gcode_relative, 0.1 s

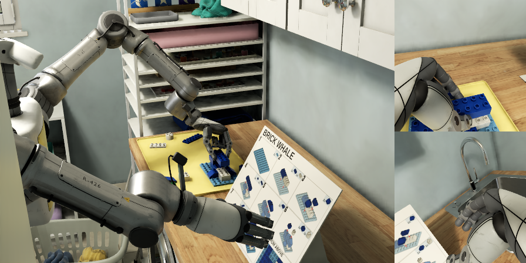R 537 -514 244, 67 47 -57, 57 -82 0, 49, tips 13 18 134, 25 83 135, 7 84 136, -11 84 131. L 679 176 81, 1 -57 -82, -100 -2 0, 14, tips 15 -30 134, 17 -72 135, 7 -48 68, -12 -47 60. Base. Camera 220 -1362 796, 22 90 -36, 97 -25 -4

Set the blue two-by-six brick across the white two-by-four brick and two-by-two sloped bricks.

T1 G91 G1 X0.0 Y0.0 Z0.0 A0.0 B0.0 C0.0 S49.3
T2 G91 G1 X-1.0 Y-2.6 Z-6.9 A-0.1 B-0.3 C-0.3 S0.0
